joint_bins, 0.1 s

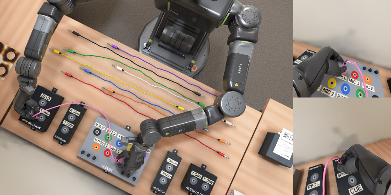R joints 92 49 -73 63 -107 43 -117, 756 -366 110, 39 53 -75, 82 -57 2, 2, tips 15 35 124, 16 58 125, 7 45 65, -10 42 58, -22 41 52. L joints 101 18 -91 66 49 -54 112, 763 32 112, 38 -54 -75, -82 -57 0, 2, tips 15 -35 124, 16 -58 125, 7 -45 65, -10 -42 57, -21 -41 52. Torso joints 173. Base. Camera 584 55 1150, -10 -4 -99, -45 89 1

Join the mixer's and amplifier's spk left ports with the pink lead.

127 128 128 128 127 127 129 0 128 128 128 128 128 128 128 128 128 128 128 128 128 128 128 127 127 128 128 127 128 129 0 128 128 128 128 128 128 128 128 128 128 128 128 128 128 128 128 128 128 128
